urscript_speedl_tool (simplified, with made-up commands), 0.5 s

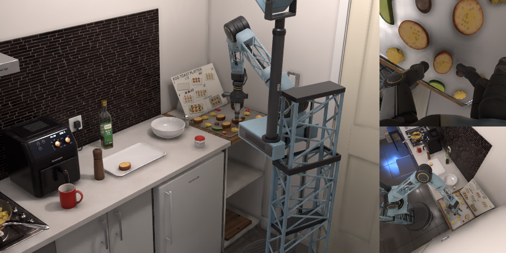R 304 1299 2984, 0 100 1, 8 -1 100, 66, tips 0 -46 175, 30 125 157, 0 44 178, -30 124 157. Camera 1354, 0 42 91, 100 0 0

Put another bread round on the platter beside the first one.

speedl(in_tool([-0.001, -0.001, 0.021, 0.00, 0.00, 0.00]), a=5)
rq_move(143)
set_thumb([0.000, 0.000, 0.000])
set_index([0.000, 0.000, 0.000])
set_middle([0.000, 0.000, 0.000])
set_ring([0.000, 0.000, 0.000])
